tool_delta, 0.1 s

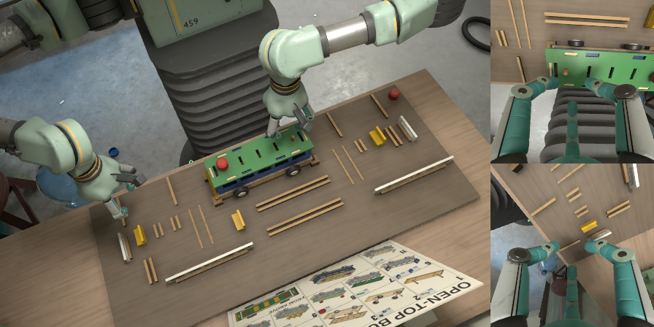R -348 746 297, 0 100 0, -61 0 -79, 46, tips 0 -31 147, 27 16 147, -27 15 146. L 25 751 468, 0 100 -1, -57 -1 -82, 46, tips 0 31 147, 27 -16 147, -27 -15 147. Base. Camera 914, -8 89 44, 100 9 0

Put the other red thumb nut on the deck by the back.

R500500500500500500501t500500500i501500500m500501500 L532435517500500485499i500500500m500500500 B500500500
